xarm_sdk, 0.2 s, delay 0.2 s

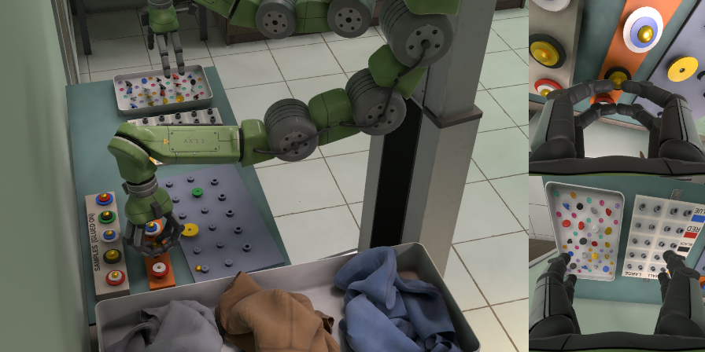R 395 -419 164, 0 0 -100, 0 100 0, 126, tips 18 -74 147, 18 74 147, -18 74 147, -18 -74 147. L 581 112 40, -6 19 -98, -97 -25 1, 8, tips 18 12 131, 18 -11 131, -18 -6 130, -18 6 130. Base. Camera 803 1208 1174, -30 -70 -65, -92 38 0
right.set_servo_cartesian([394.9, -418.6, 163.8, 179.9, -0.1, 180.0])
right.set_gripper_position(850)
right.move_thumb(18.4, -73.9, 146.7)
right.move_index(18.4, 73.7, 146.7)
right.move_middle(-18.4, 73.7, 146.7)
right.move_ring(-18.4, -73.7, 146.7)
left.set_servo_cartesian([581.1, 112.5, 40.5, 179.1, 11.5, -76.0])
left.set_gripper_position(51)
left.move_thumb(18.4, 12.2, 130.7)
left.move_index(18.4, -11.4, 130.7)
left.move_middle(-18.4, -6.1, 130.0)
left.move_ring(-18.4, 6.5, 130.0)
base.move(0.0, 0.0, 0.0)

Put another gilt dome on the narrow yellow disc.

right.set_servo_cartesian([394.8, -418.4, 163.9, 179.9, 0.0, 180.0])
right.move_ring(-18.4, -73.6, 146.7)
left.set_servo_cartesian([580.5, 112.3, 38.4, 179.1, 11.6, -76.0])
left.set_gripper_position(80)
left.move_thumb(18.3, 14.7, 130.6)
left.move_index(18.4, -13.0, 130.7)
left.move_middle(-18.4, -7.3, 130.2)
left.move_ring(-18.4, 7.5, 130.0)
base.move(0.1, 0.0, 0.0)
